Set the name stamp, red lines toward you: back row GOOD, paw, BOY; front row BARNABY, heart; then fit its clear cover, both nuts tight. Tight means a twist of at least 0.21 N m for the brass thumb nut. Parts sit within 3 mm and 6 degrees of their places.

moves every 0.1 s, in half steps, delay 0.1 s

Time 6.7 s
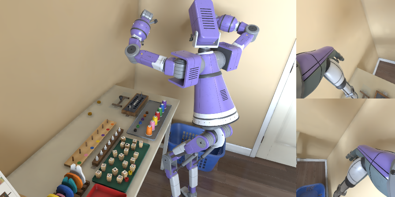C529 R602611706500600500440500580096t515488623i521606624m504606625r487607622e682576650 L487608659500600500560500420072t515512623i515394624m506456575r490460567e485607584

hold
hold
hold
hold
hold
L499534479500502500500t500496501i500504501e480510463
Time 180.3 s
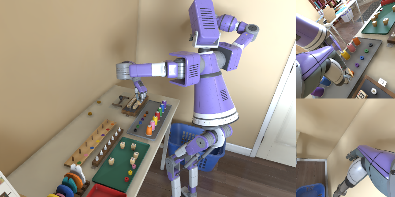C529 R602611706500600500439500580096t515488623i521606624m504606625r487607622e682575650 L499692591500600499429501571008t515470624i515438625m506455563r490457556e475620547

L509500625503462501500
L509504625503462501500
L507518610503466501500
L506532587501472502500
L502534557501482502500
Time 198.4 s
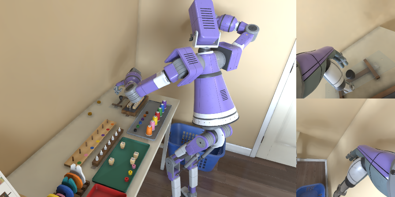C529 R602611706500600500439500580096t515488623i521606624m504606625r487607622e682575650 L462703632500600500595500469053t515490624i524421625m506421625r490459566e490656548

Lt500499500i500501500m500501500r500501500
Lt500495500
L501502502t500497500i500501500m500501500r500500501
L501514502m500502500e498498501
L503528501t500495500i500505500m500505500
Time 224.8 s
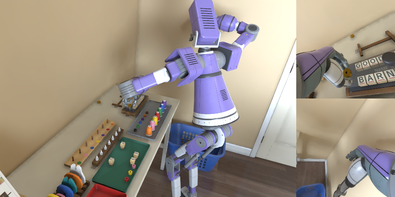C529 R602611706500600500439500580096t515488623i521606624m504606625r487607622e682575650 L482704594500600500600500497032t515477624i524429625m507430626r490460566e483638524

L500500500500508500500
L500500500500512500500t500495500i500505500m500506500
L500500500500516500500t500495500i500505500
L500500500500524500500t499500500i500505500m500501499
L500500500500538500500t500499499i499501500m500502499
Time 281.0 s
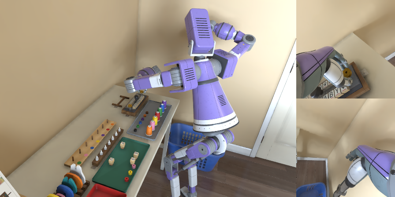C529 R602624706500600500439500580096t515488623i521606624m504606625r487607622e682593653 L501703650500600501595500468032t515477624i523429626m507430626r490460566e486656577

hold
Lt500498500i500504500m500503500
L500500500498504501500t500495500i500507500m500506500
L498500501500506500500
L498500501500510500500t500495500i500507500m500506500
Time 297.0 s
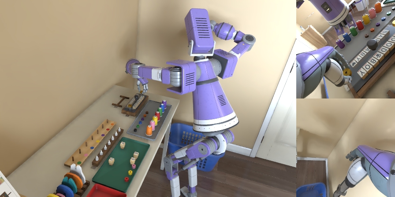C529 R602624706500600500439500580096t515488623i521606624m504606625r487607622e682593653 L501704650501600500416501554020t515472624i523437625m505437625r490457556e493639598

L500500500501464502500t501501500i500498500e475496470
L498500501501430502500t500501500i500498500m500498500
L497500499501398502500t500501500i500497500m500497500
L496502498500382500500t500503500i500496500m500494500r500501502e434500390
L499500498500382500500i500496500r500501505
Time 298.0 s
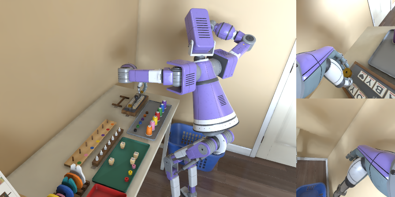C529 R602624706500600500439500580096t515488623i521606624m504606625r487607622e682593653 L501704650499600499438499422032t515477625i524430625m506429625r490460564e475634564

L500500500502438499500r500500501e495466491
L502500499502436499500
L502498499500434500500
L500500500500432500500
L499500503500424500500
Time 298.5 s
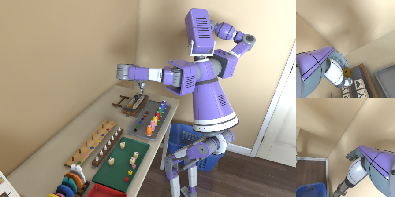C529 R602624706500600500439500580096t515488623i521606624m504606625r487607622e682593653 L501704650500600499491499400032t515477625i524430625m506429625r490460566e474629561

L499500503500406500500e511536531
L499500503501390502500
L499498503501380502500e529536576
L501500502501382502500
L501500502501380502500e548534595
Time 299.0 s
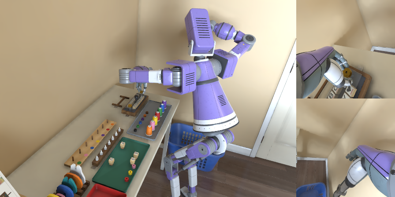C529 R602624706500600500439500580096t515488623i521606624m504606625r487607622e682593653 L501704650501600500569499428032t515477625i524430625m506429625r490460566e477638570

L502502499498390501500
L502500499498412501500
L502500499498442501500e528506544
L502502499498472501500
hold
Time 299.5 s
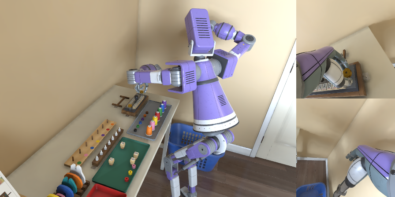C529 R602624706500600500439500580096t515488623i521606624m504606625r487607622e682593653 L501704650500600501600500504032t515477625i524430625m506429625r490460566e487646588

hold
L500500500
Lt500495500i500504500m500505500
L500500500500504500500t500494500i500505500e497490499
L500500500500508500500i500505500m500505500e495482499
L498500501500512500500t500495500i500505500m500505500e492480498
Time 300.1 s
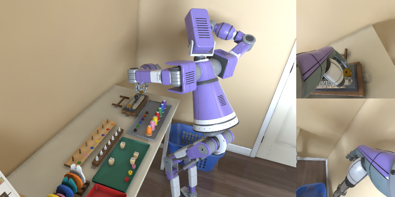C529 R602624706500600500439500580096t515488623i521606624m504606625r487607622e682593653 L501704650500600500600500507026t515474625i524433625m506433625r490460566e488644589

L500500500499518498500t499500500i500501500m500505500
L499500498499528498500t500497499i500501499m500501499
L500500500500548500500t500490497i499504499m500503498r500500499e477480469
L500500500500580500500t501485495i499507498m500505497r500500497
L500500500500604500500t501485496m500506498
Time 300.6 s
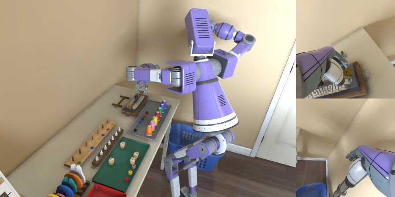C529 R602624706500600500439500580096t515488623i521606624m504606625r487607622e682593653 L501704650500600500599500484022t516472625i524435625m506436625r490460566e484640585

L498500501502616499500t501485496i499507498m500507498r500500497
L498498501501616497500t501484496i499508498r500500497
L500500500499620498500t501482495i499509498m499508497e473464423
L500500500500612500500r500500497
L500500500502590499500i498509497
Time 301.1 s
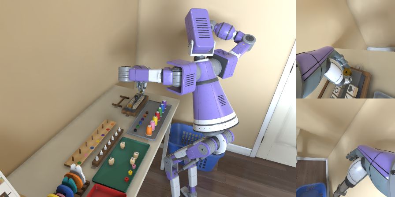C529 R602624706500600500439500580096t515488623i521606624m504606625r487607622e682593653 L501704650500600499540499409019t516471624i524436625m506436625r490460561e475633565

L500500500501570497500r500499497e495462491
L500500500501562497500
L500500500500562500500
L498500501500558500500r500499499
L498500501500556500500e501532502
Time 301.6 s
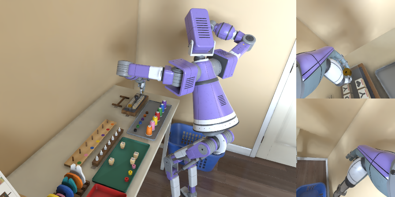C529 R602624706500600500439500580096t515488623i521606624m504606625r487607622e682593653 L501704650500600499474499403019t516471624i523436625m505436625r490459557e474624563

L500500500500556500500e502560496
L500500500500564500500t499482494m501507497r500499499e509576507
L500500500500582500500
L500500500499600498500
L500500500500614500500
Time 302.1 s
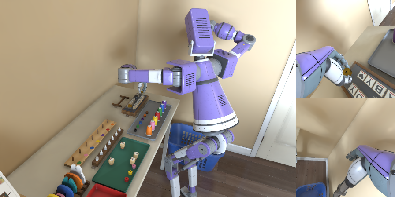C529 R602624706500600500439500580096t515488623i521606624m504606625r487607622e682593653 L501704650499600500426499433019t516471624i524436625m506436625r490457556e476636566

L500500500500616500500
L502500499500618500500
L502500499500614500500e563488609
L502498499498592501500
L500498500499566503500
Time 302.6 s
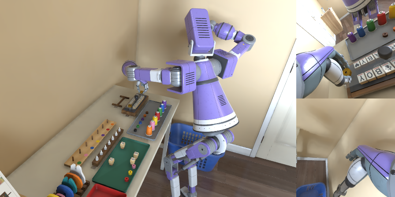C529 R602624706500600500439500580096t515488623i521606624m504606625r487607622e682593653 L501704650501600500404501527020t515471624i523437625m506436625r490457556e488640591

L500498500499534503500
hold
hold
Lt501483495i499508498
L500500500499498503500t500492498i500504499m500504499
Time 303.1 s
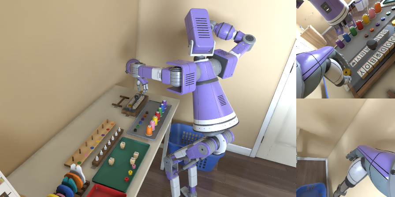C529 R602624706500600500439500580096t515488623i521606624m504606625r487607622e682593653 L501704650501600500416501554020t515471624i523437625m507436625r490457556e494639599

L500500500501492502500t500501500i499500500m500499500
L500498500500480500500i500499500
L500500500500462500500t500501500i500498500m500498500
L499500498500430500500t500501500i500498500m500498500e454498439
L499502498501400502500t500503500i500497500m500497500
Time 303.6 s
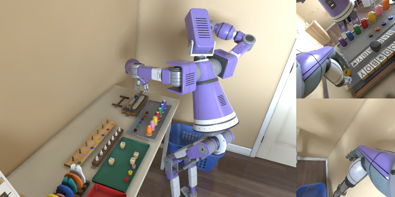C529 R602624706500600500439500580096t515488623i521606624m504606625r487607622e682593653 L501704650500600500409500542024t514474624i524435625m507435625r490457556e491639595

L497500499500384500500t501504500i500497500m500497500e437496395
L499500498502378499500t500503500m500497500r500501502
L500498500502384499500t500501500i500498500r500501505
L500500500502388499500r500503506e467464417
L501498502502406499500r500502506e477442446
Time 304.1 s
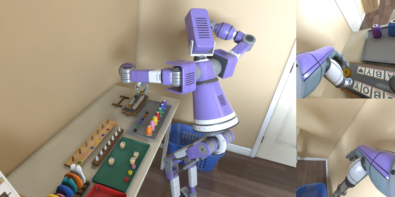C529 R602624706500600500439500580096t515488623i521606624m504606625r487607622e682593653 L501704650499600499414498449031t515477624i524431625m507430625r490458558e477638570

L502498499502430499500r500501505e488432479
L500500500502444499500
L499500498502448499500
L501502497500446500500r500500501
L502500499500444500500
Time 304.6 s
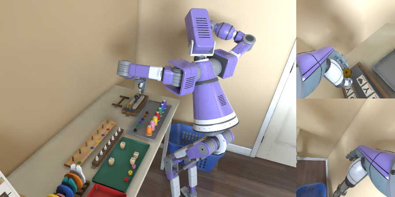C529 R602624706500600500439500580096t515488623i521606624m504606625r487607622e682593653 L501704650500600500463500407032t515477624i524430625m507430625r490460565e474624564

L501500502500444500500
L498500501500442500500e499526494
L498500501500436500500
L501498502501416502500
L501498502501392502500e515540545
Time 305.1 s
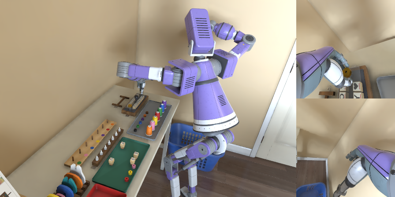C529 R602624706500600500439500580096t515488623i521606624m504606625r487607622e682593653 L501705650500600499513499401032t515477624i524430625m507430625r490460566e474627563

L499500503501380502500e525534573
L499500503501380502500
L501502502500378500500e544534593
L502500499500384500500
L502500499498408501500
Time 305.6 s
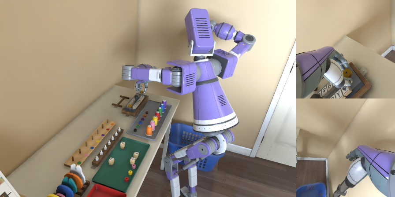C529 R602624706500600500439500580096t515488623i521606624m504606625r487607622e682593653 L501704650501600501591500459032t515477624i524430625m507430625r490460566e481637580

L502502499497434502500
L502502499498468501500e517502525
hold
L500498500500498500500
hold
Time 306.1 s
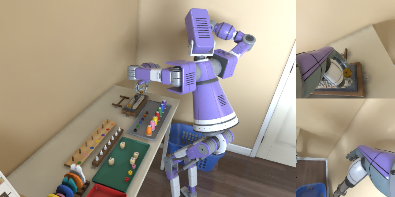C529 R602624706500600500439500580096t515488623i521606624m504606625r487607622e682593653 L501704650500600500600500508032t515477624i524430625m507430625r490460566e487640590

hold
L500500500500504500500t500496500i500503500m500503500
L500500500500508500500t500495500i500505500m500505500
L500500500500512500500t500495500i500505500m500505500
L500500500500516500500t500495500i500505500m500505500
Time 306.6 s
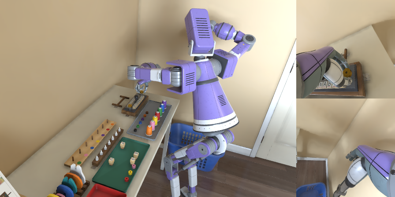C529 R602624706500600500439500580096t515488623i521606624m504606625r487607622e682593653 L501704650500600500600500506026t515474624i524433625m507433625r490460566e487640590

L500500500499526498500t501500500i500505500m500505500
L500500500499540498500t500496499i500502499m500502499
L500502500500570500500t500489497i499504498m500504498r500499498
L500502500500598500500t501481494i498507497m499507496r500500497e459470431
L500500500500612500500t501481494i498508498r500500497
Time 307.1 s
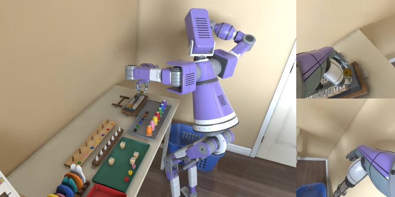C529 R602624706500600500439500580096t515488623i521606624m504606625r487607622e682593653 L501704650500600500596500472021t515472624i524436625m507436625r490460565e483638583

L500500500500618500500m500508497r500500497e460466410
L499500498501616497500i499509498r500500497
L499500498501612497500r500500497e479462438
L500500500501592497500t500483495r500500497
L500500500502570499500e497456495
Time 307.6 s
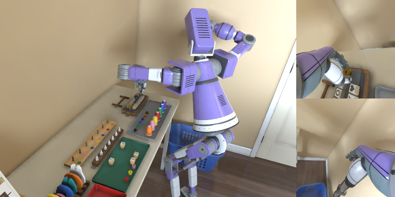C529 R602624706500600500439500580096t515488623i521606624m504606625r487607622e682593653 L501704650500600499527499404019t516471624i524436625m506436625r490460560e474629564

L500500500499560498500r500499498
L500500500499556498500
L498500501500552500500
L498500501501548502500r500499498e499516498
L498500501500548500500e497552490
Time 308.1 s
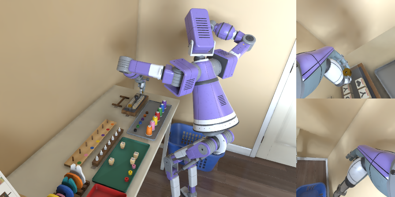C529 R602624706500600500439500580096t515488623i521606624m504606625r487607622e682593653 L501704650500600499472500404019t515471624i524436625m506436625r490459558e475619566

L500500500499550498500e498566485
L500500500500552500500e503566498
L500500500500570500500e512568516
L500500500500592500500
L500502500500608500500
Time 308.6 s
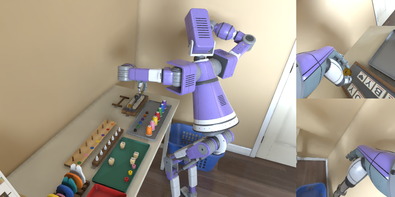C529 R602624706500600500439500580096t515488623i521606624m504606625r487607622e682593653 L501704650500600499431499428019t515471624i524436625m507436625r490458556e475634566

L500502500500614500500
L500502500500620500500e554506610
L500500500500620500500
L500500500499602503500e561488594
L502500499499576503500
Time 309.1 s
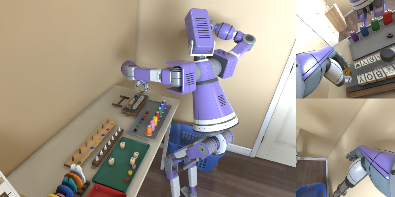C529 R602624706500600500439500580096t515488623i521606624m504606625r487607622e682593653 L501704650501600500402501520019t515471624i524437625m507436625r490458556e487639589

L500500500499546503500
L500500500499520503500
hold
hold
L500500500499498503500t500488497i499505498m500505498r500499500
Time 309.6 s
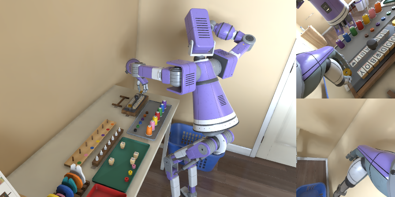C529 R602624706500600500439500580096t515488623i521606624m504606625r487607622e682593653 L501704650501600500416501554020t515472624i524437625m507437625r490458556e494638599

L500500500499492503500t500497500i500501500m500501500r500499500
L500500500499480503500t500501500i500499500m500499500r500501500
L500500500499464503500t500501500i500498500m500498500r500501500
L497502499501432502500t500501500i500498500m500498500e454496443
L497502499501404502500t500502500i500497500m500497500
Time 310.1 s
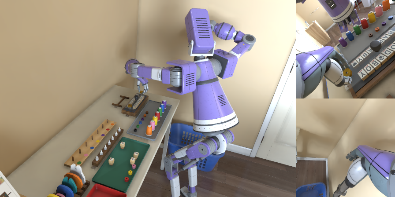C529 R602624706500600500439500580096t515488623i521606624m504606625r487607622e682593653 L501704650500600500409500542024t515474625i524435625m507435625r490458556e491639596

L496500498500388500500t501504499i500495500m500495500r500501503
L499500498500388500500t500503500r500501505e446490395
L499498498500386500500t500501500r500502506
L500498500503388501500r500501506e464466412
L500500500503406501500r500500505e476458440
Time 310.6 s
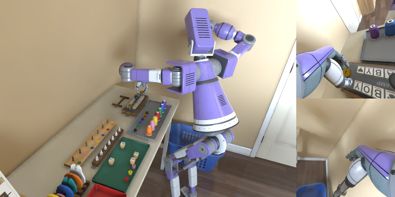C529 R602624706500600500439500580096t515488623i521606624m504606625r487607622e682593653 L501705650499600499412499453032t515478624i524430625m507430625r490460560e478636572

L500500500502426499500
L500500500502438499500r500500502
L500500500502440499500e496452493
L502498499500442500500
L502498499500444500500
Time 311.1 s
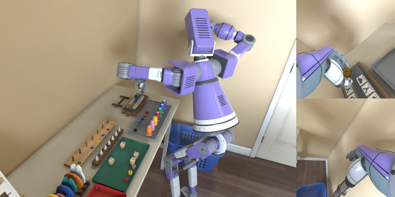C529 R602624706500600500439500580096t515488623i521606624m504606625r487607622e682593653 L501705650500600500462499407032t515477625i524430625m507430625r490460566e474626563

L502500499500446500500
L500502500500438500500
L498500501500418500500e504538507
L499500503501402502500
L499498503503392501500e518536554
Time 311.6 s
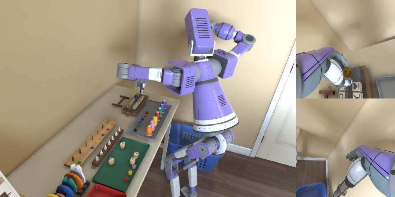C529 R602624706500600500439500580096t515488623i521606624m504606625r487607622e682593653 L501705650500600498518498402032t515477625i524430625m507430625r490460566e474629563

L499500503501388502500
L499500503501386502500e535530586
L501500502498392501500
L502500499498412501500
L502500499498436501500
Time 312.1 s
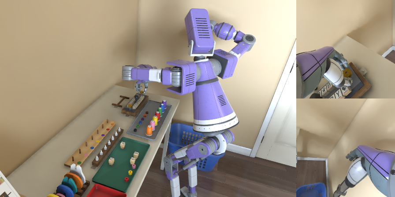C529 R602624706500600500439500580096t515488623i521606624m504606625r487607622e682593653 L501704650500600501591500459032t515477625i524430625m507430625r490460566e481638580

L502502499498466501500
hold
hold
Lt500499500i500501500
L500500500500504500500t500494500i500505500m500505500
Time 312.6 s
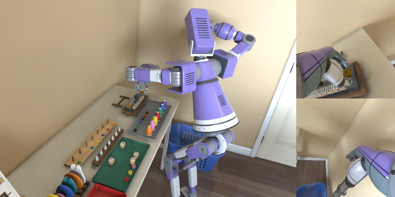C529 R602624706500600500439500580096t515488623i521606624m504606625r487607622e682593653 L501704650500600500599500488032t515477625i524430625m507430625r490460566e485641586

L500500500500508500500e496490498
L500500500500512500500t500495500i500505500m500505500
L500500500500516500500t500500499i500505500m500505500
L500500500500526500500i500506500m499500500
L500500500500538500500t500492498i499503499m500503499
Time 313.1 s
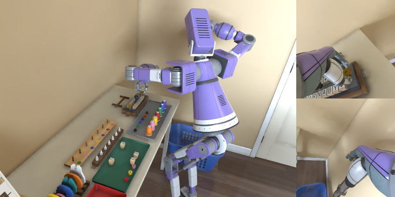C529 R602624706500600500439500580096t515488623i521606624m504606625r487607622e682593653 L501705650500600500598500480023t515473625i524435626m507435626r490460566e484640585

L500500500499566498500t501484497i498505498m500505498r500500497e471478452
L500500500499594498500t501482495i498506497m500507497
L499500498502606499500t500482495i499508497m500508497r500500497e464466421
L497500499502610499500t500482494i499509497r500500497
L498500501500610500500r500500497
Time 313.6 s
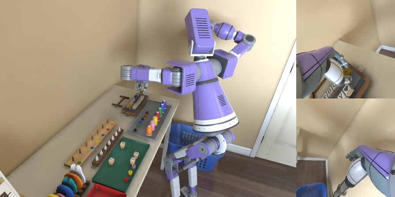C529 R602624706500600500439500580096t515488623i521606624m504606625r487607622e682593653 L501705650500600499567499425020t516471624i524436625m506435625r490460563e477634572

L500500500499608498500r500500497e486460457
L500500500501586497500e493450485
L498500501503564498500t499483495r500499497e501448509
L500500500502552499500
L498498501500548500500e505472516
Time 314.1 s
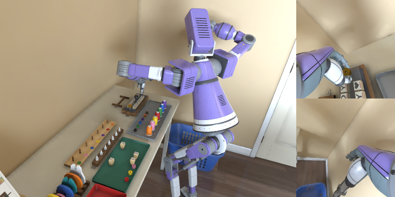C529 R602624706500600500439500580096t515488623i521606624m504606625r487607622e682593653 L501705650500600499491499400020t516471624i524436625m506435625r490460559e474623564

L498500501500548500500r500499499e501508506
L499500503500552500500e498546492
L501500502500558500500e499568491
L500500500500558500500i499508498r499499499e504570500
L500500500500570500500
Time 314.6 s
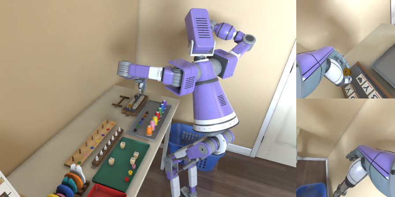C529 R602624706500600500439500580096t515488623i521606624m504606625r487607622e682593653 L501705650499600500448499415020t516471624i524436625m507436625r490458557e474627564

L500500500499590498500
L501500502499604498500
L501500502499610498500
L503500501500614500500e551510605
L503500501498610501500
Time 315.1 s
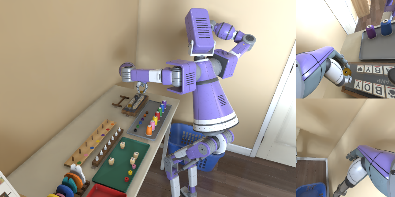C529 R602624706500600500439500580096t515488623i521606624m504606625r487607622e682593653 L501705650500600500402500478020t516471624i524436625m507436625r489457556e481638578

L502500499498602501500e562492596
L502498499498580501500
L502498499498552501500
L502498499498524501500
hold
